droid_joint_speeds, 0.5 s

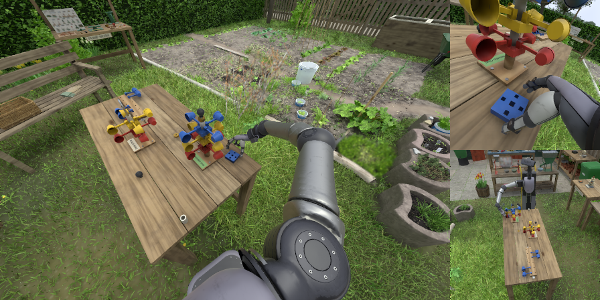R joints 95 64 44 60 -5 -51 -59, 509 -359 39, -16 47 -87, 94 33 0, 76, tips 12 -5 105, 20 83 105, 5 83 105, -8 34 55. Torso joints 757. Base. Head -33 50. Camera 116 -45 645, 54 -35 -77, -54 -84 0

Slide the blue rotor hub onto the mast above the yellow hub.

[-0.07, -0.02, 0.02, 0.03, 0.04, 0.07, -0.05, 0.14, 0.000, 0.007, 0.001, 0.000, -0.005, 0.000, 0.000, -0.006, 0.000, 0.000, 0.000, 0.000, 0.000, 0.000, 0.000, 0.000, 0.00, 0.00]
